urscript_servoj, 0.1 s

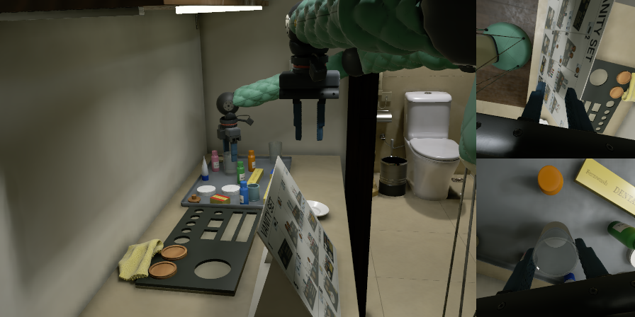R joints 55 75 -70 77 84 -74 -22, 712 -783 77, 0 0 -100, -40 92 0, 57. L joints 103 39 -96 128 100 -86 -16, 568 53 382, 0 0 -100, 97 -24 -1, 30. Torso joints 855. Base. Camera 740 921 620, -3 -95 -31, -100 5 -4
servoj([0.9587, 1.3039, -1.2245, 1.3458, 1.4699, -1.2882, -0.3864]) # right
rq_move(124) # right
servoj([1.8054, 0.6810, -1.6679, 2.2305, 1.7427, -1.5014, -0.2820]) # left
rq_move(186) # left
set_torso([0.855])
set_base([0.000, 0.000, 0.0000])

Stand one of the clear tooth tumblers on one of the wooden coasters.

servoj([0.9661, 1.3094, -1.2180, 1.3519, 1.4720, -1.3039, -0.3868]) # right
rq_move(142) # right
set_base([0.000, 0.000, 0.0001])
